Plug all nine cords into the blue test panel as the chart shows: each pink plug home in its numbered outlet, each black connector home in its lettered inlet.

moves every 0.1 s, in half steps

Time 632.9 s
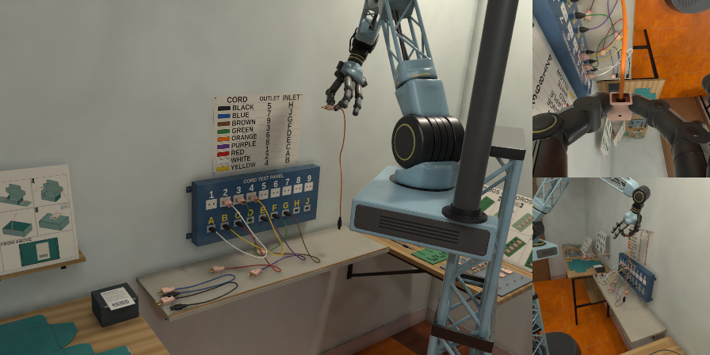C517 R569565702461587470551493414015t500479676i530594676m500517678r470594677e587461615

hold
hold
hold
hold
hold
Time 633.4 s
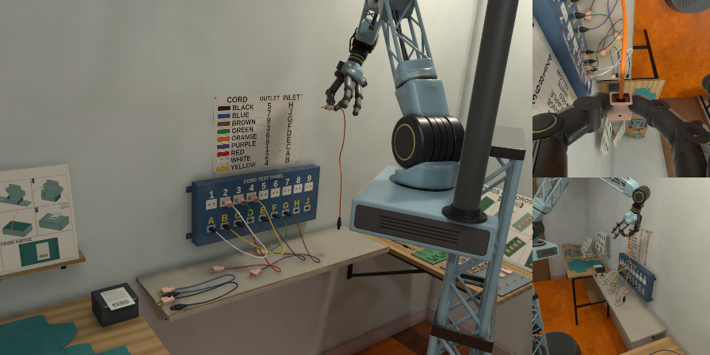C517 R569565702461587470551493414015t500479676i530594676m500517678r470594677e587461615

hold
hold
R490516492
R480532487
R473538483
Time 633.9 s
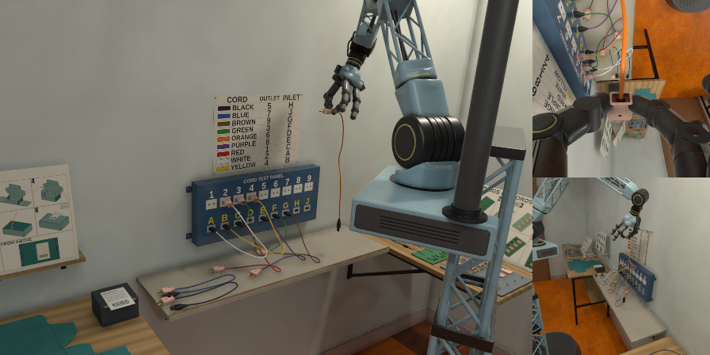C517 R566569701461587470551493414015t500479676i530594676m500517678r470594677e586462615

R476536482t500513495i500501500m500482493
R478536481t500511496m500486495
R477538483t500513495m500482493
R475538484t500510496i500499500m500486495
R476538482
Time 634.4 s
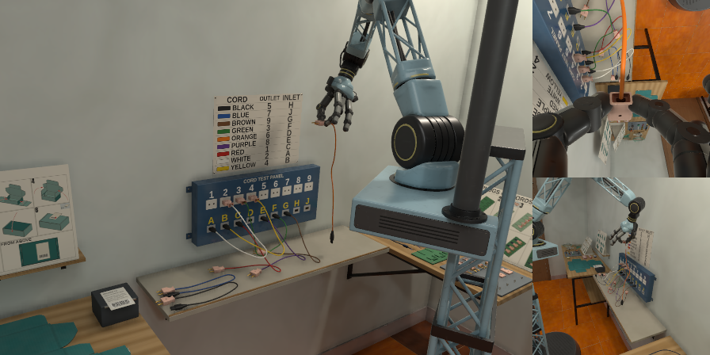C517 R559580696461587470551493414015t500479676i530594676m500517678r470594677e583462615

R476538482
R476538482
R476538485500500500500m500485494
R480538487
R487540491e500510512
